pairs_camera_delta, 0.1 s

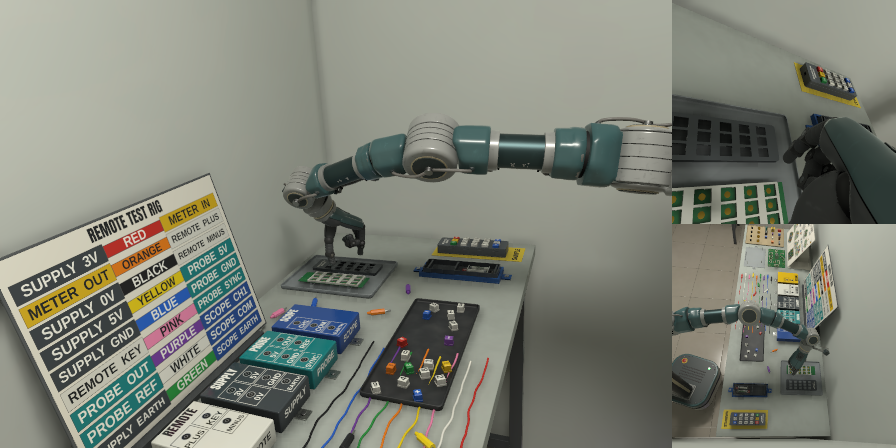R 25 74 1297, 10 94 33, 83 -26 50, 44, tips 15 6 125, 15 87 125, 6 44 75, -10 40 66, -22 39 59. Base. Camera 561, -10 -94 -32

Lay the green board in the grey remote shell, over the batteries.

position x=-35 y=+12 z=+5 rotation rx=-2.0 ry=-19.1 rz=-6.6 grip=-1 thumb thumb_x=+0 thumb_y=+1 thumb_z=+0 middle middle_x=+0 middle_y=+0 middle_z=+0 ring ring_x=+0 ring_y=+0 ring_z=+0 little little_x=+0 little_y=+0 little_z=+0 | base forward=+0 left=+0 turn_left=+0.0
